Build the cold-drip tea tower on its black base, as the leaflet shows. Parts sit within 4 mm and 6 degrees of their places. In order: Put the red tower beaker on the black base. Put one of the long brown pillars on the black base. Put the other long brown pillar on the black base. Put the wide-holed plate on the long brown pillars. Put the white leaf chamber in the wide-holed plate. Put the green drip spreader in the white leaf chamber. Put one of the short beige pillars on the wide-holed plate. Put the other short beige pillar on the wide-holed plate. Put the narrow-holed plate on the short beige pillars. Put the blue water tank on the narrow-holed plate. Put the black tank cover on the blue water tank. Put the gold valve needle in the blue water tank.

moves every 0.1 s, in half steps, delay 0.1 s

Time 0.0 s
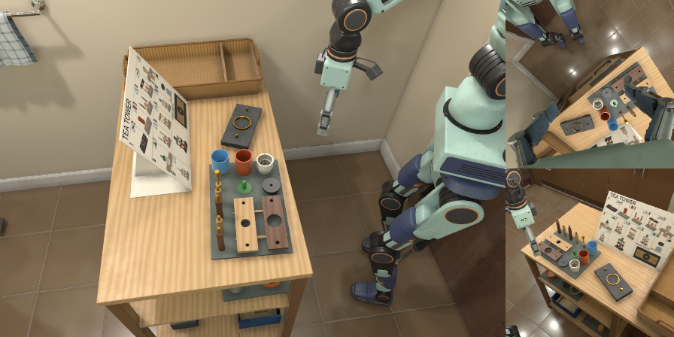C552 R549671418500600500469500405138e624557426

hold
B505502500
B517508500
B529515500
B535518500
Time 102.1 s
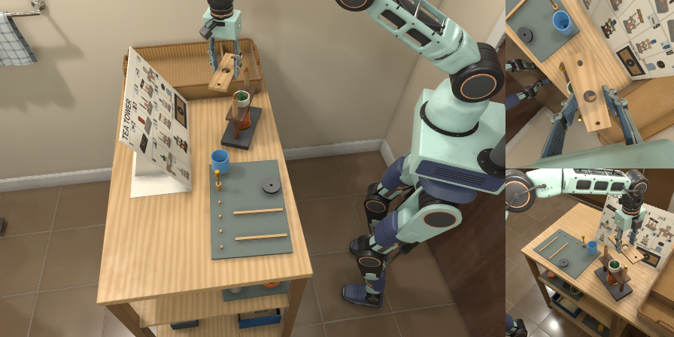C552 R478684483500600500403500526057e556598444

hold
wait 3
R515498496
R531500491
R544498487
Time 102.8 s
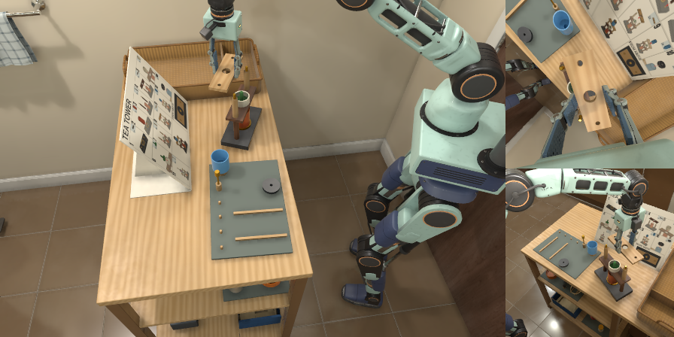C552 R480684482500600500403500526057e557597444

R548500486
R538508489499498498500
R521512492
R507510496
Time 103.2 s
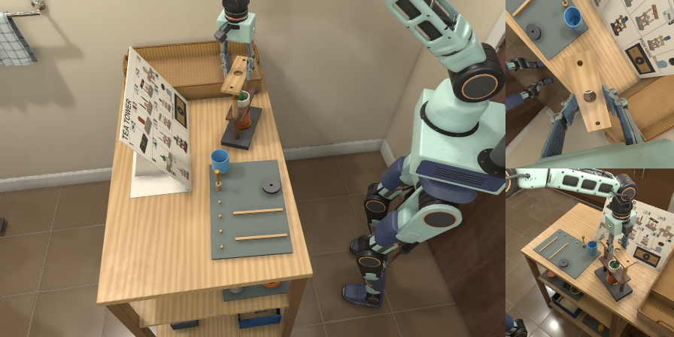C552 R489685480499600500403499526057e563587440

hold
hold
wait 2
R500502500
R500506500
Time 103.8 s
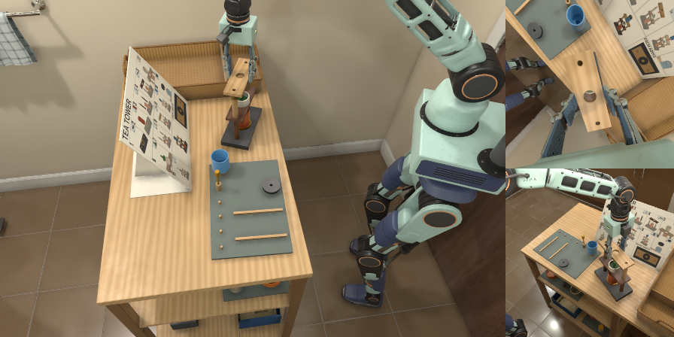C552 R490686479500600500403500525057e563587440

R500508500
R500508500
R500508500
R500508500
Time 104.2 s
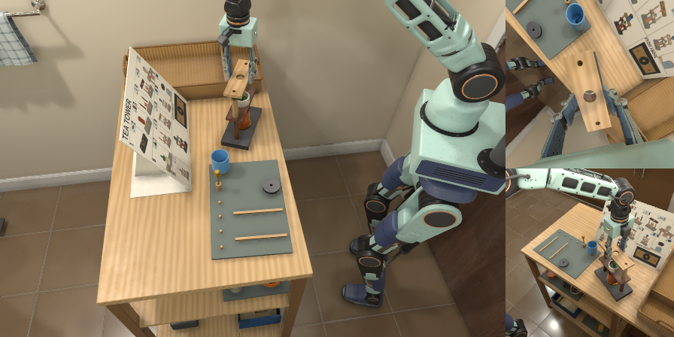C552 R490687479500600500403500525057e562588440

R500510500
R500510500
R500510500
R500510500
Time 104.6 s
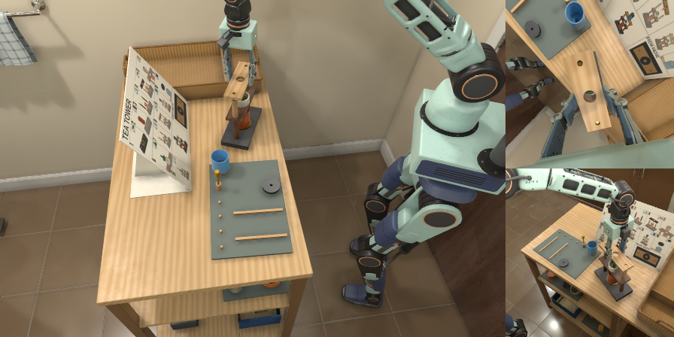C552 R490690479500600500403500525057e562588440

R500510500
R500508500
R500506500
R500504500
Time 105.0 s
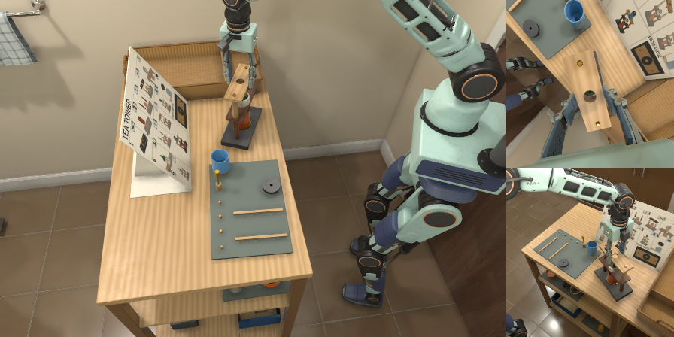C552 R490692479500600500403500525057e561589440

R500504500
R500504500
R500506500
R500500500
hold
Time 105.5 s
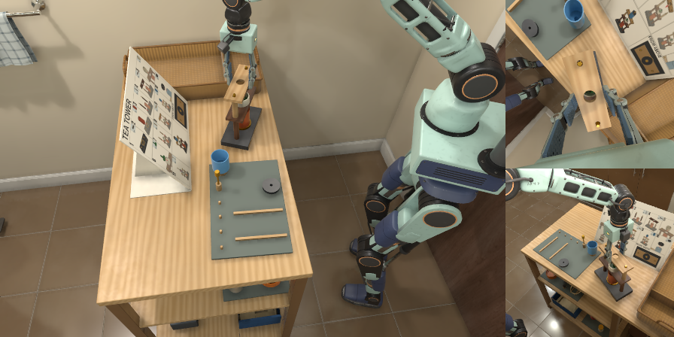C552 R490692480500600500403500525057e561589440

hold
hold
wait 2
R500500500500500500513
hold
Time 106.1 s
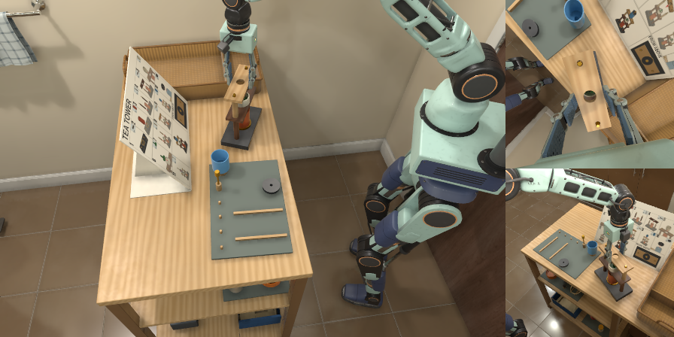C552 R490692480500600500403500525057e561589440

hold
hold
hold
hold
R499484498
